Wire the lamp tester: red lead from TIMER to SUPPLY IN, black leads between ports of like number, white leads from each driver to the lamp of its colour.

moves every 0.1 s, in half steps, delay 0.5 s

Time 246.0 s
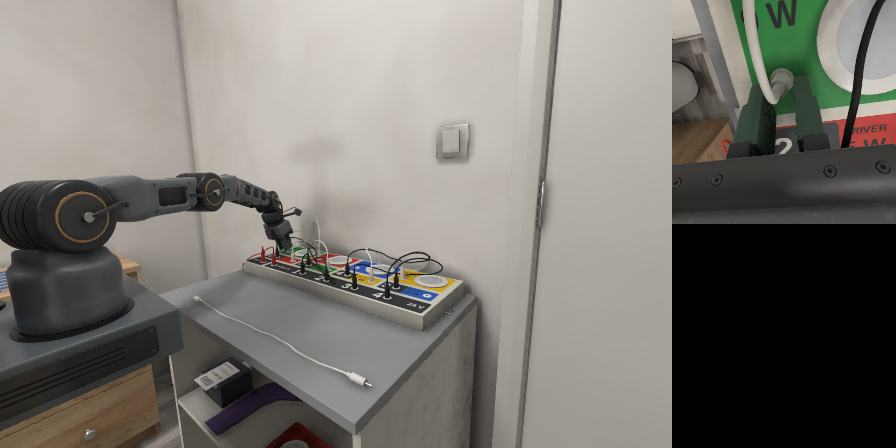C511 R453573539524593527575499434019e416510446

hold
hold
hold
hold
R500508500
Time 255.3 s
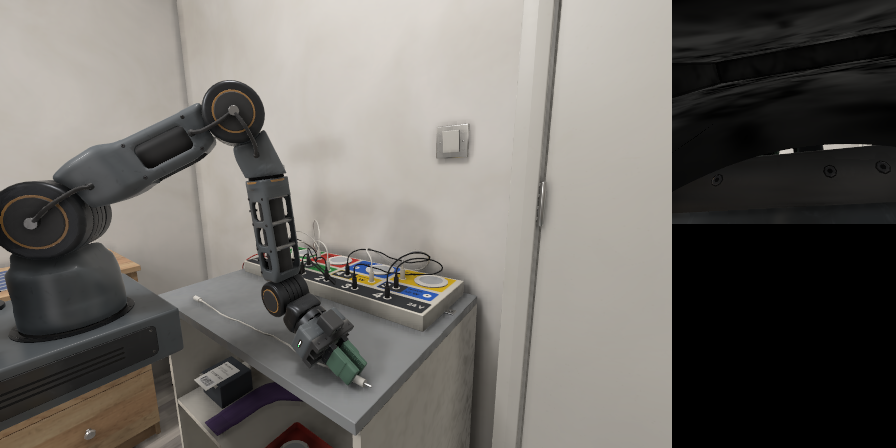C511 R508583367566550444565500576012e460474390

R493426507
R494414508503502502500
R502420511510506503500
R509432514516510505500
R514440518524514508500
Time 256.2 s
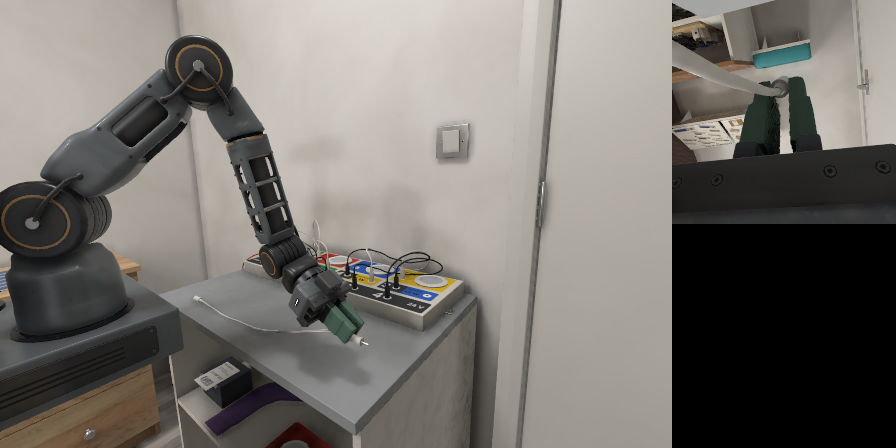C511 R507564369564554445567497575012e448459388

R538470547533518509500
R538486547532516511500
R539496548533518512500
R538502547535518510500
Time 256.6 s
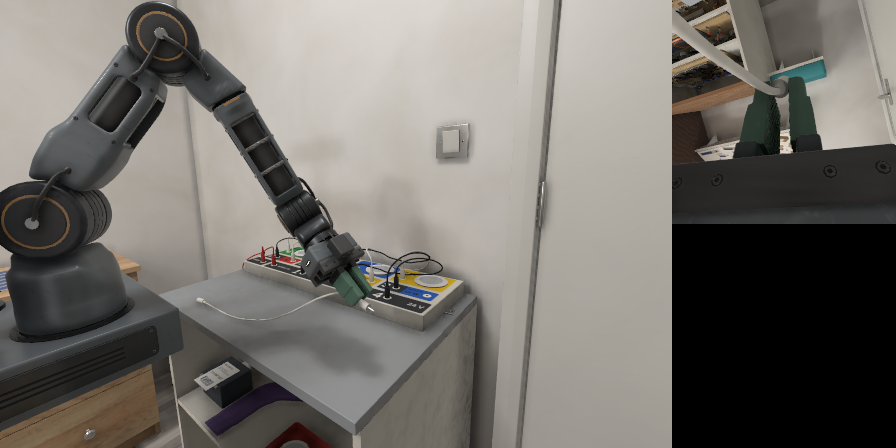C511 R512551374554569451575487565012e438449384

R538504547535518510500
R538504547533518509500
R539502548533518509500
R539502548535518510500
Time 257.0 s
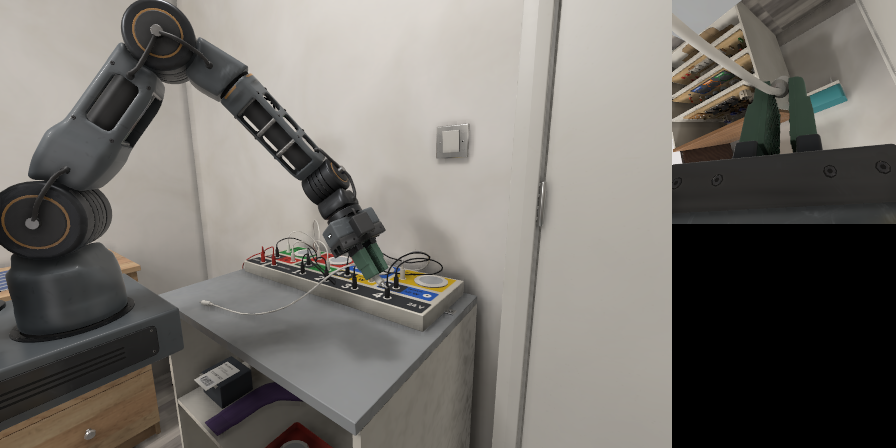C511 R520545384542583463584480550012e437448384

R539502548533518512500
R539502548533518512500
R538500550533518509500
R536500549533518509500
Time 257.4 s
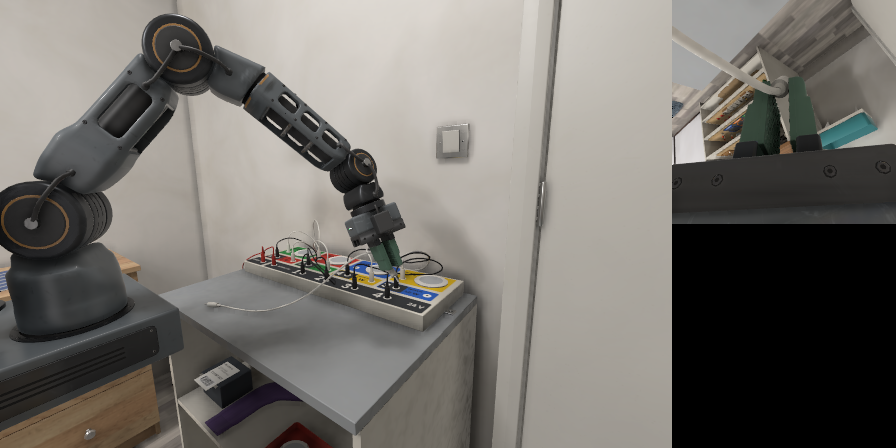C511 R528546394532592479591476533012e443453385

R539500548533518509500
R539500548535518510500
R539498548535518510500
R536498546533518509500
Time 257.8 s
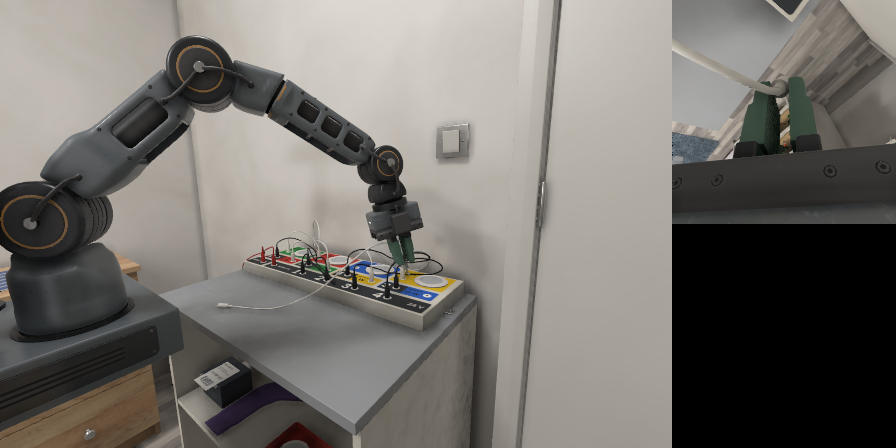C511 R536546404523597498596478514012e450460386

R534498542533518509500
R530498537533518509500
R527502532532516511500
R520522524529514508500
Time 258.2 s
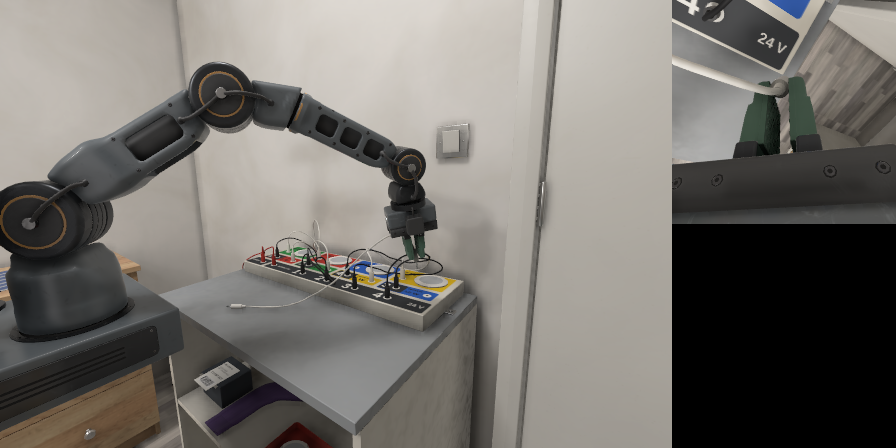C511 R544546415517597519599484496012e457469386

R514548518523512506500
R509576511515508503500
R507590507508504503500
R503582502
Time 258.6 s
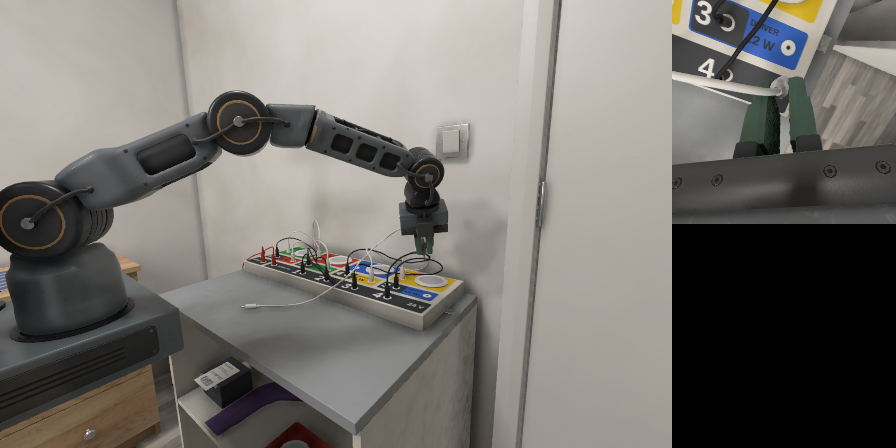C511 R551546423514591539598493481012e463479386

R500558500500502500500
R498528499
hold
R500500500
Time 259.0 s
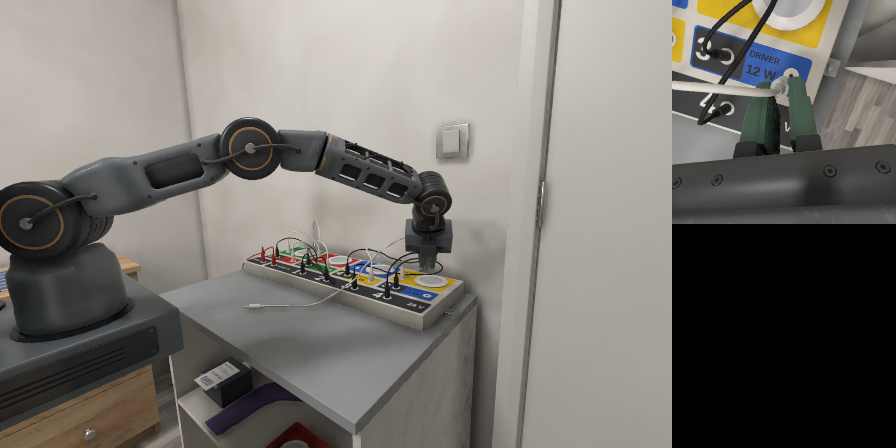C511 R554558427513585551596501473012e467489385

hold
R500500500
R500502500
R503506500502500501500
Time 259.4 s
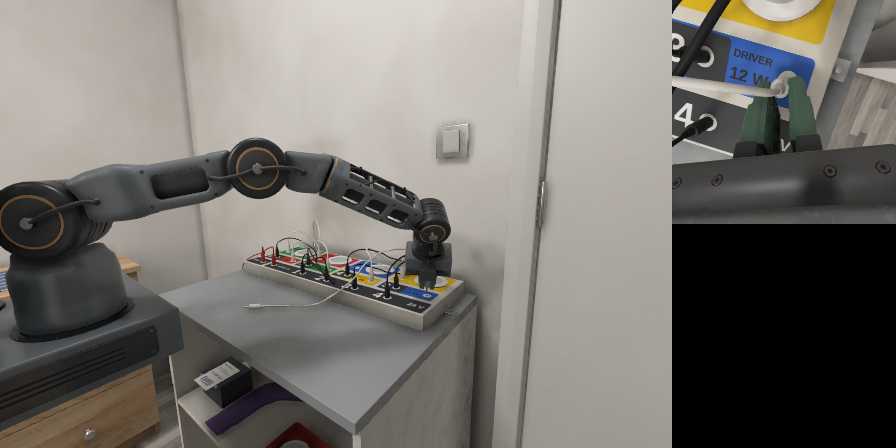C511 R554568427513585551596502472012e469497386

R503508500
R501512498
R500512500
R500514500
R500518500
R500522500
R500526500
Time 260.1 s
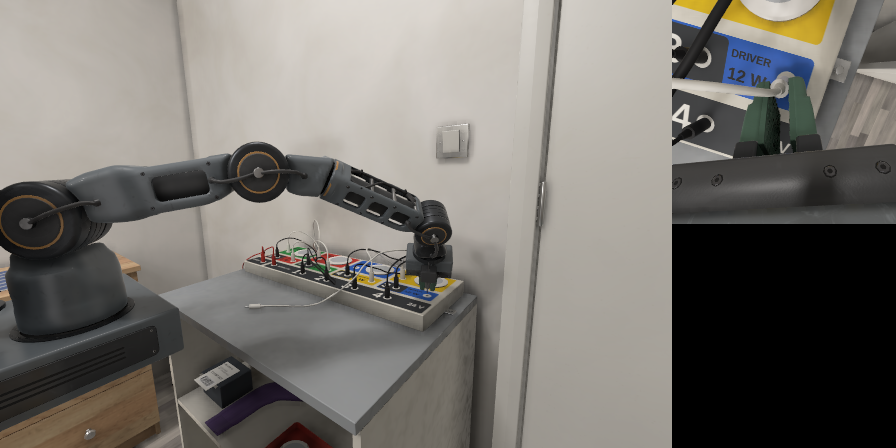C511 R554569427513585552596502472012e469498386

R500528500
R500532500
R500530500
hold
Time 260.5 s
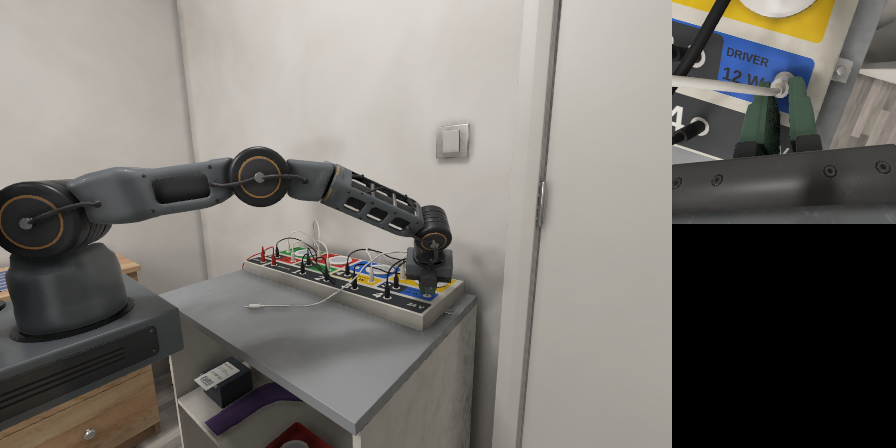C511 R554572427513584552596502472012e470500386

R500530497
hold
hold
R500514497
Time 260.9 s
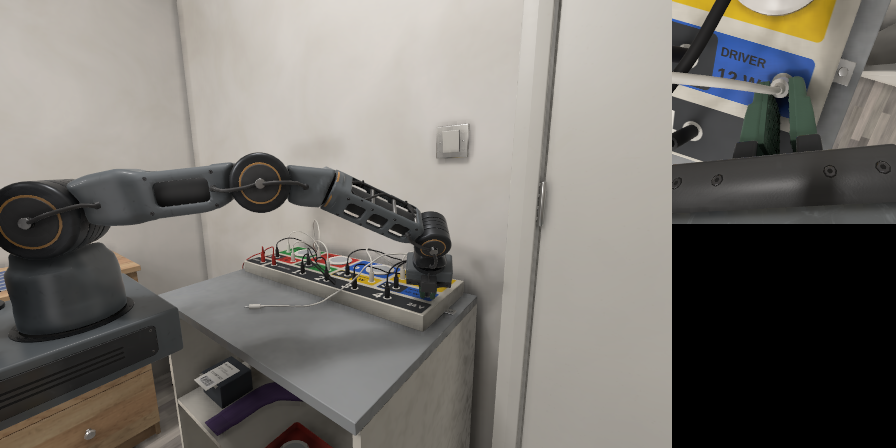C511 R554574427514584553596502472012e470503386

R500500497
R500496497
hold
R500496497
hold
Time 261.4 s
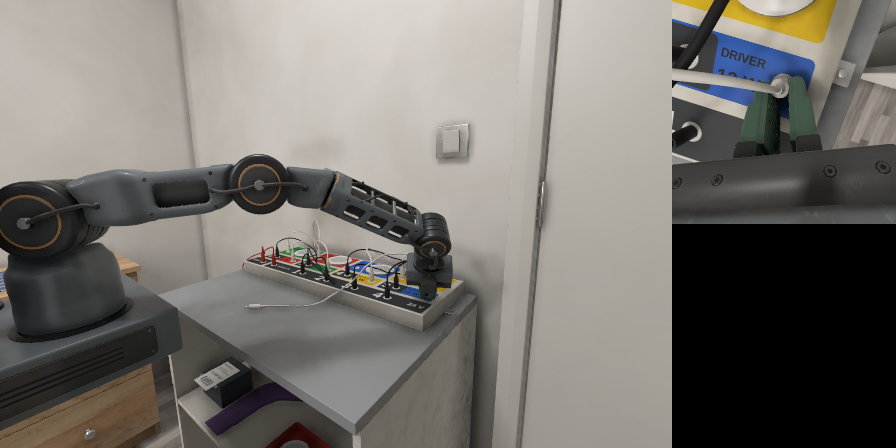C511 R554574427514583554596502473012e470503385

R498496499498500499510
hold
hold
hold
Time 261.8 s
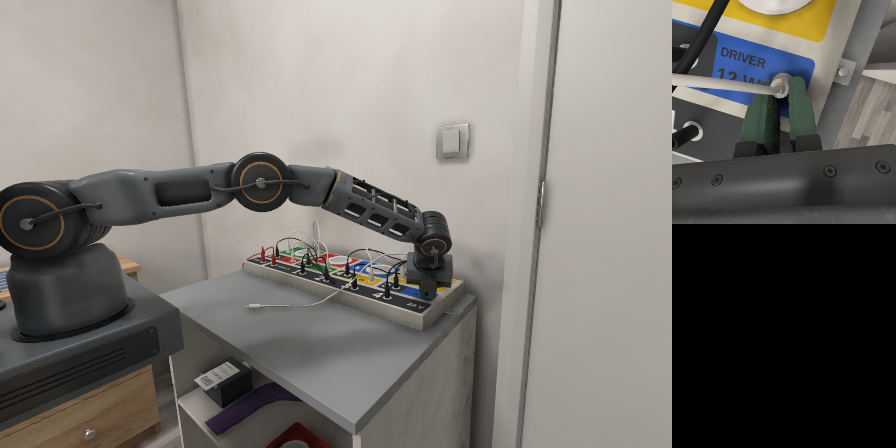C511 R554574427513584552596503472012e470502386

hold
hold
R500498497
R498482489
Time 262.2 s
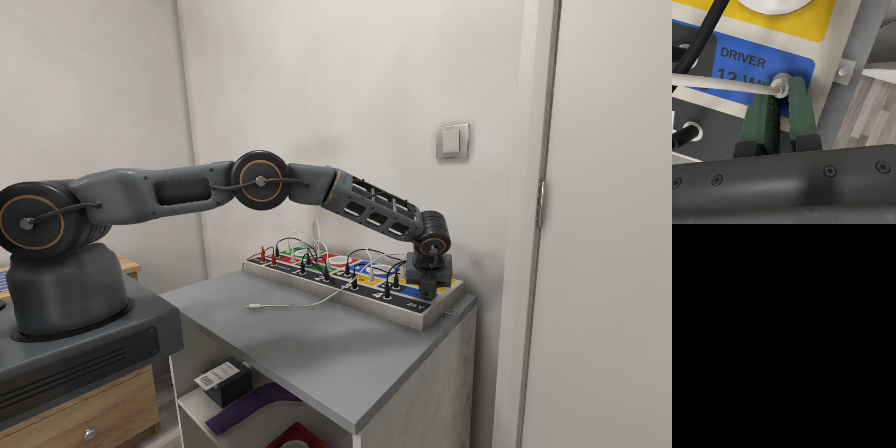C511 R554574427513585552596502472014e470501386

R495460479
R492430474499500502500
R489412475496502505500
R487408483493506510500
R482416494488512516500
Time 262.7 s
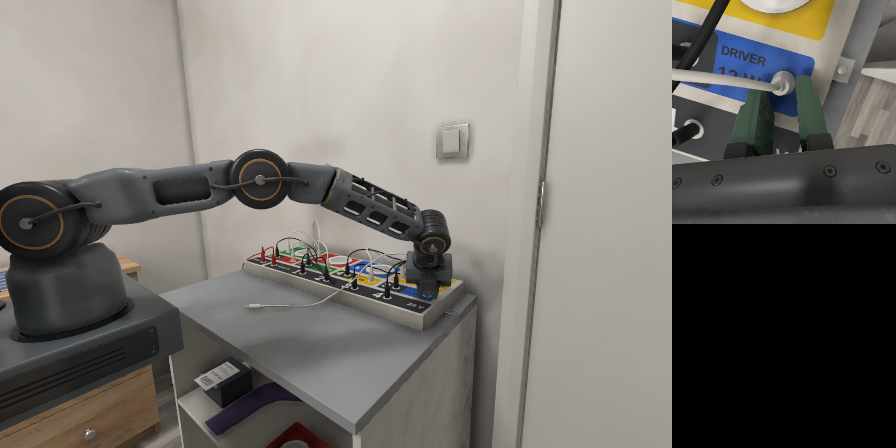C511 R554573427513585552596502472022e470501386

R473432503485514521500
R464450506482518524500
R450474508480518528500
R439492510479518529504
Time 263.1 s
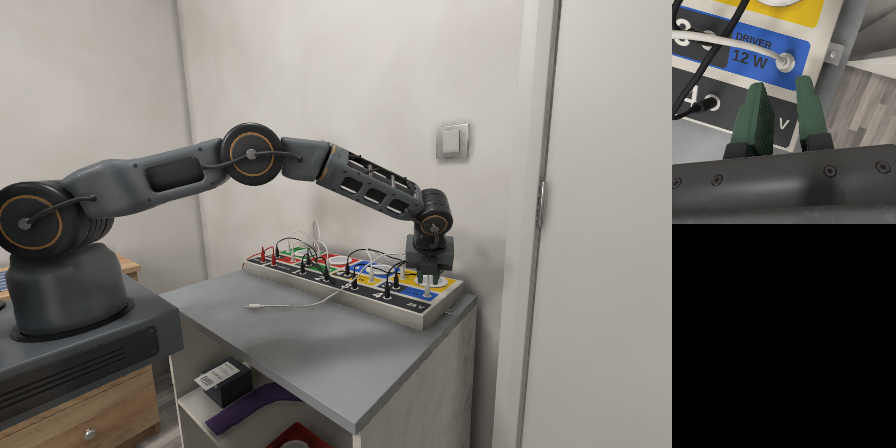C511 R553561422513585551596503471022e468490383

R427502512477518528500
R419502513478520526500
R412500516480520528500
R409500516480520528500
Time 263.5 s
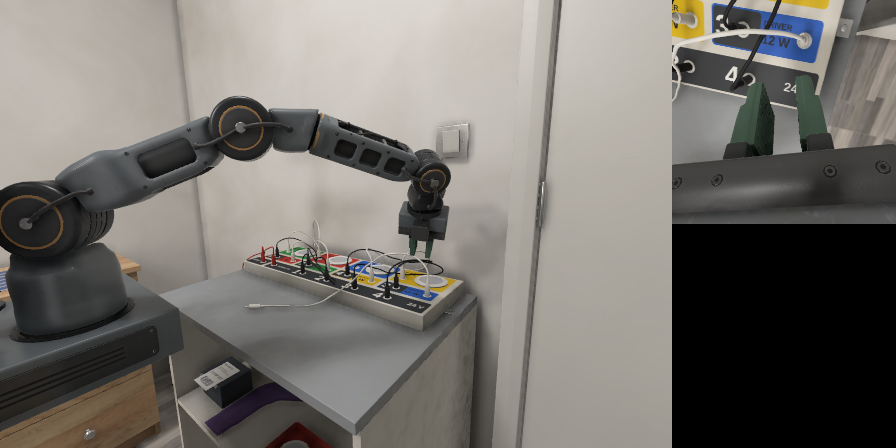C511 R547546422505591541591512461022e464481385

R409502516480518528500
R409500516480518528500
R411500517479518529500
R411500517479518529500
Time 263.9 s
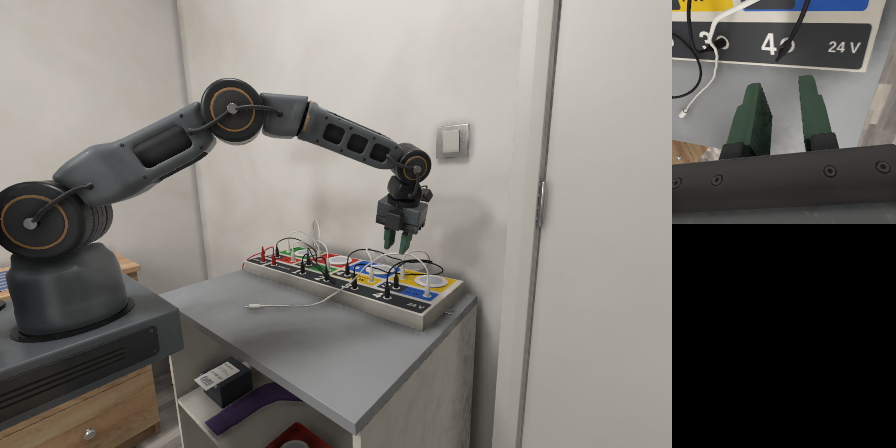C511 R533545424491596526581522446026e459473389

R409500516479520529500
R409498516480520528500
R410498519480518528500
R410498519480518528500
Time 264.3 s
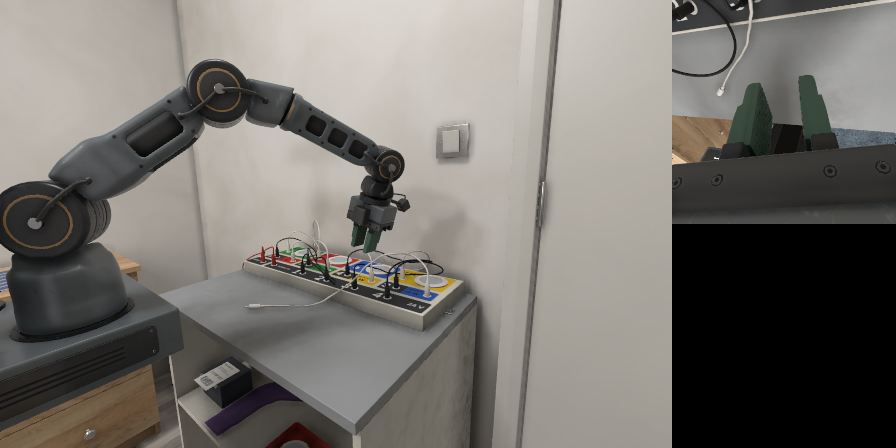C511 R514545427475596514567528432026e452465393

R411498517479520529500
R411496517480520528500
R410496519480520528500
R410496519480520528500
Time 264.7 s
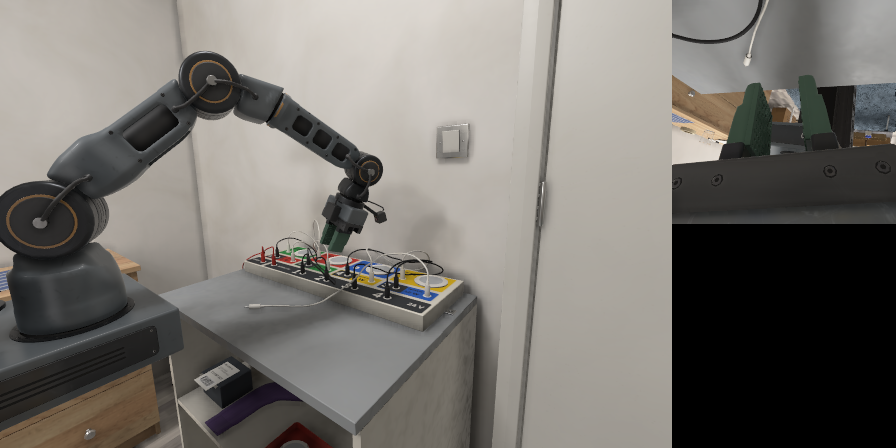C511 R495545430458590504551528419026e447461396

R416498518480520528500
R423502518480518528500
R432522515481518530500
R441546514482518529500
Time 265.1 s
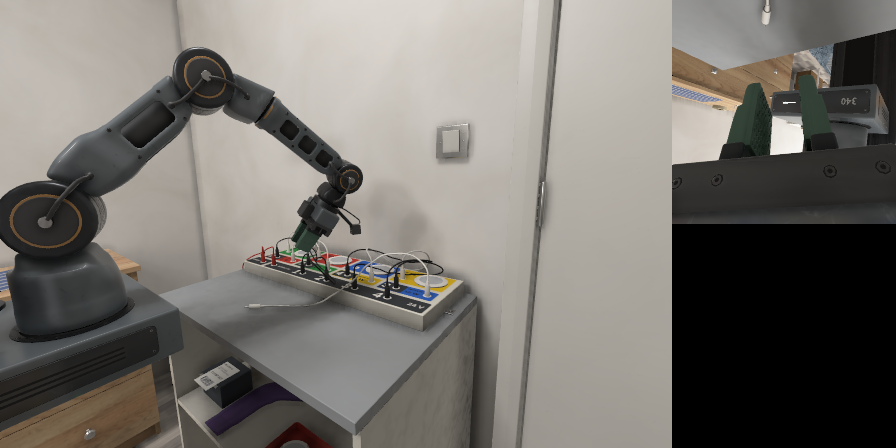C511 R476544434441581498534523409026e443458399

R456576510482518524500
R467598508485514517500
R479608505492508511500
R488602503495506506500
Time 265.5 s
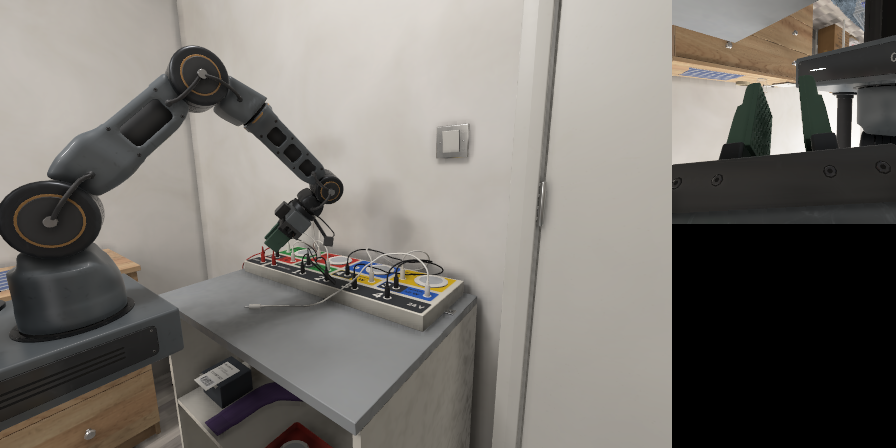C511 R458544438426567496517513402026e440457402

R497578500
R500550500
R500522500
R500508500
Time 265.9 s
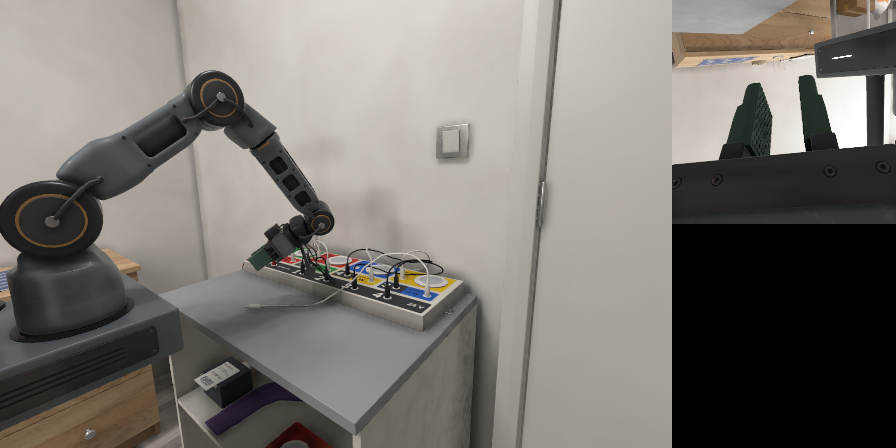C511 R447558440415553498504502400026e445467408

hold
hold
R501504498500500500496
R501512496
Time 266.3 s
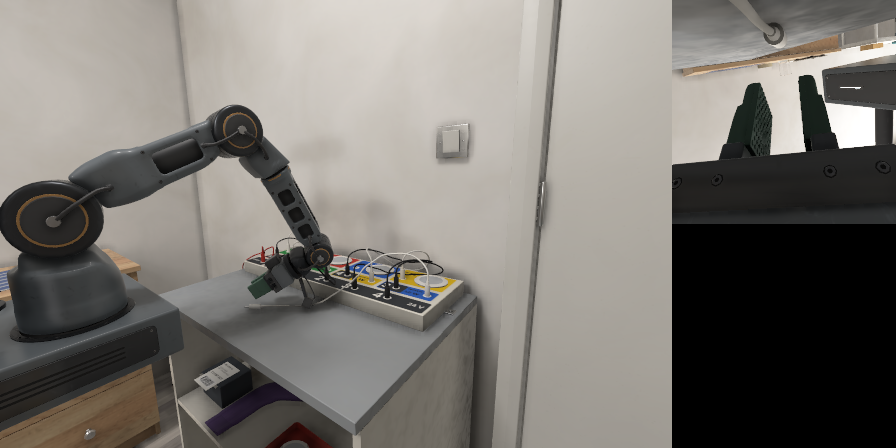C511 R446575440413550499501500400026e451479413

R501522496502498501500
R501528498
R500526500
R500518500
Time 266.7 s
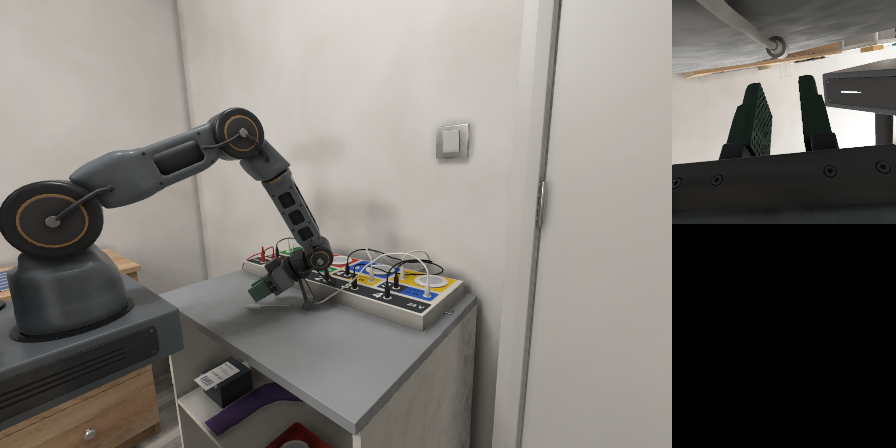C511 R446576440414550499501500400026e451480413

hold
R500502500
R500500500498500499478
hold
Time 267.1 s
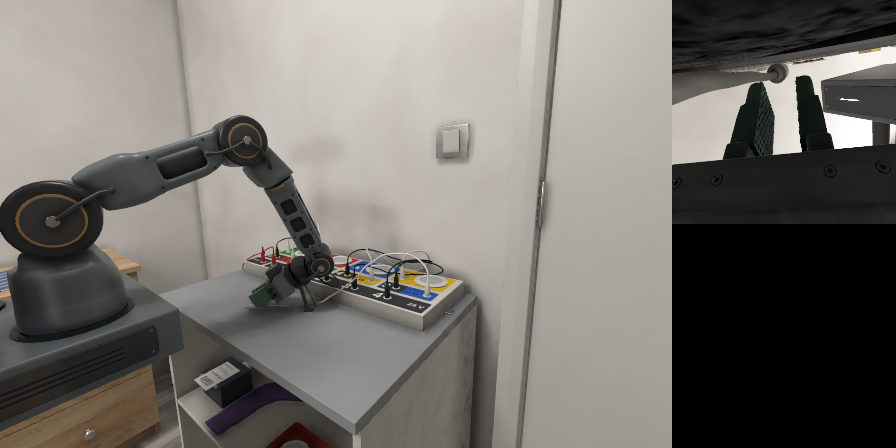C511 R446581440413550499502501400022e453483414

R500500500500500500500
hold
hold
hold
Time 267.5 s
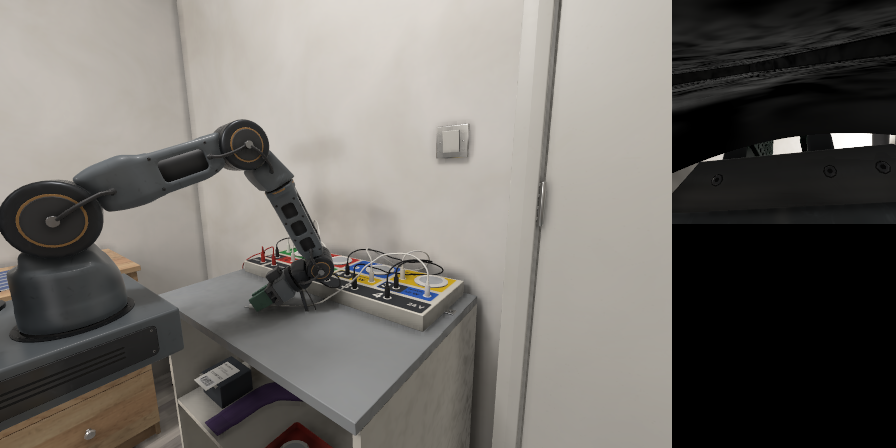C511 R446582440413550499502501400022e453485414

hold
hold
R500478500
R500454500
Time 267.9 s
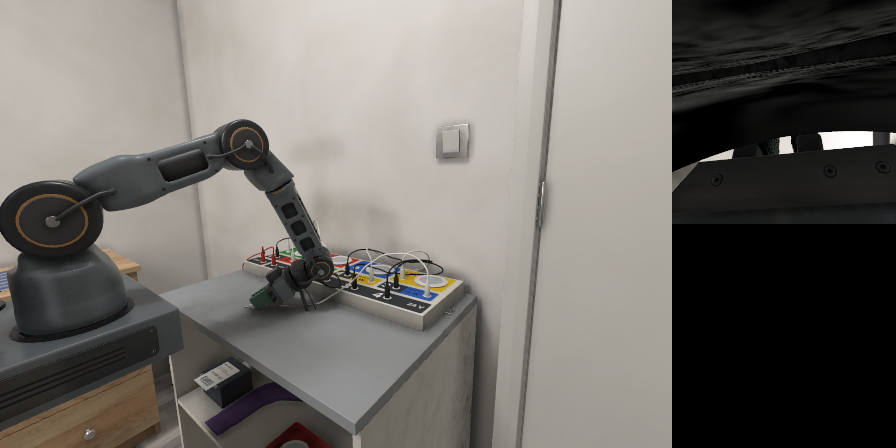C511 R446582440413550499502500400012e453485414

R502432501501500498500
R505424504501498496500
R515436511503496490500
R524454518506494482500
R537462524509492474500
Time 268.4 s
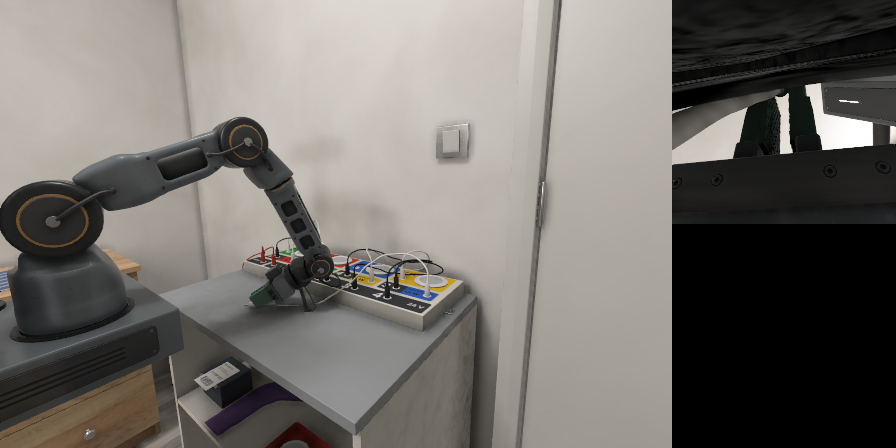C511 R446579440413550499502500400012e453484414

R548454532511492468500
R558444539510490465500
R566436545510490465500
R569428548510490465500
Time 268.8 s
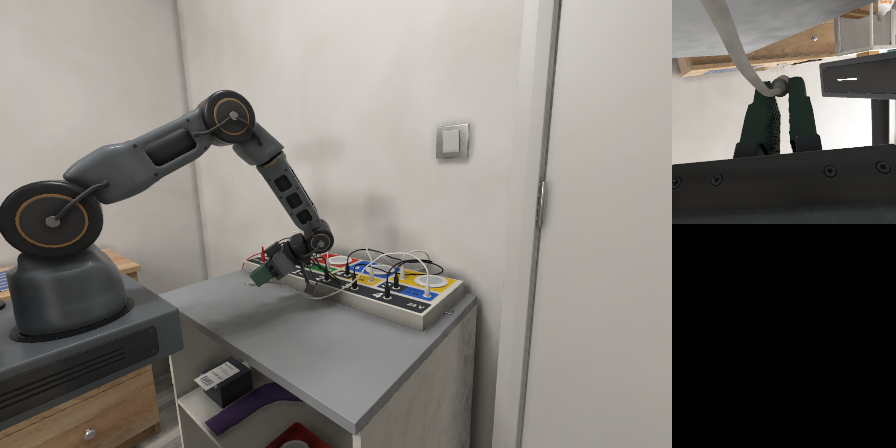C511 R448566441417555498504502400012e448473411

R569422548513490465500
R569418548513490465500
R571418549511490464500
R571418549510492465500
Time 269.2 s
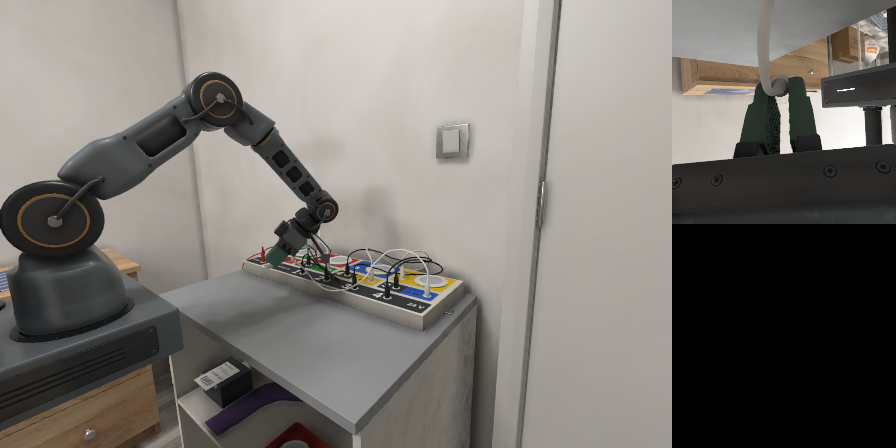C511 R459556448432573497511507401012e443465409

R571418549510492465500
R571418549510490465500
R571420549511490464500
R569432548513490465500
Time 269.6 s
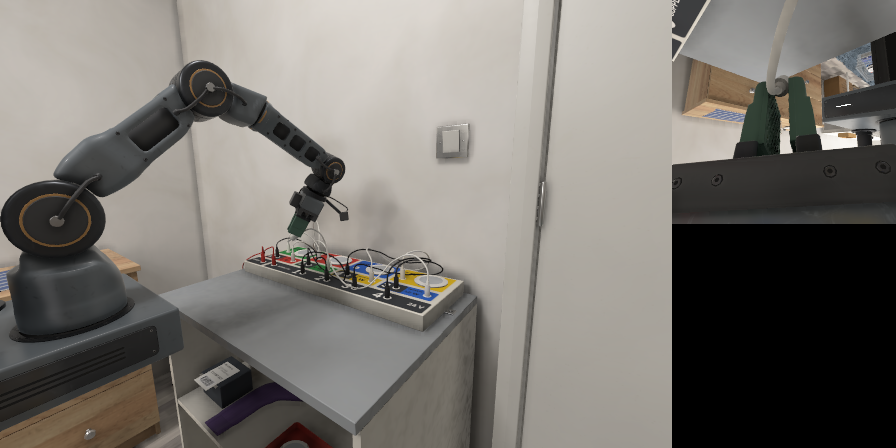C511 R474539458452588500521512403012e439461408

R569444548513490465500
R568470546510490465500
R563496546511490464500
R554526539511490464500
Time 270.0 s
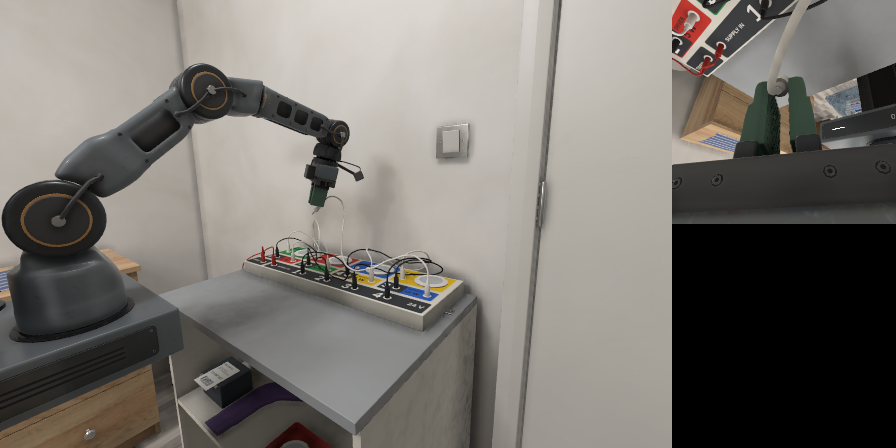C511 R489522469476597504531512406012e438461410

R545548530511490464500
R534572522511490464500
R524590515511490464500
R513604507512490467500
